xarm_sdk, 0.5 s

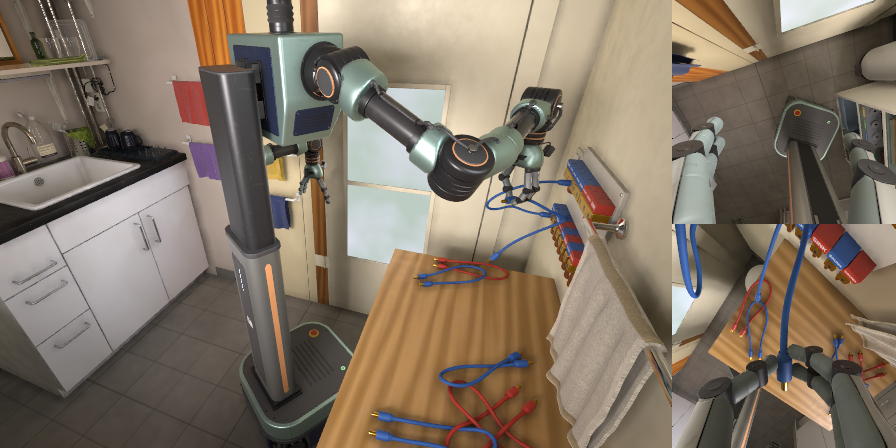R 435 -491 1127, 0 0 -100, -24 -97 0, 10, tips 0 -14 144, 12 12 146, -12 14 146. L 273 254 893, 0 0 -100, 25 -97 0, 126, tips 0 75 145, 12 -74 147, -12 -74 147. Base. Camera -400 -880 1523, 49 71 -51, 82 -58 -2
right.set_servo_cartesian([435.4, -491.4, 1126.7, -179.9, -0.1, -13.8])
right.set_gripper_position(64)
right.move_thumb(0.0, -13.9, 144.0)
right.move_index(11.5, 11.8, 146.1)
right.move_middle(-11.5, 13.6, 146.1)
left.set_servo_cartesian([272.7, 254.4, 892.7, -179.9, -0.2, 14.4])
left.set_gripper_position(850)
left.move_thumb(0.0, 75.1, 145.4)
left.move_index(11.5, -74.1, 146.5)
left.move_middle(-11.5, -74.1, 146.5)
base.move(0.0, 0.0, 0.0)

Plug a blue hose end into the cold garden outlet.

right.set_servo_cartesian([456.6, -475.2, 1133.8, -179.6, -5.4, 7.9])
right.set_gripper_position(0)
right.move_thumb(0.0, 18.1, 123.9)
right.move_index(11.5, -15.2, 132.0)
right.move_middle(-11.5, -14.0, 132.3)
left.set_servo_cartesian([272.6, 254.6, 892.6, -180.0, -0.2, 14.4])
base.move(0.1, 0.0, 0.0)
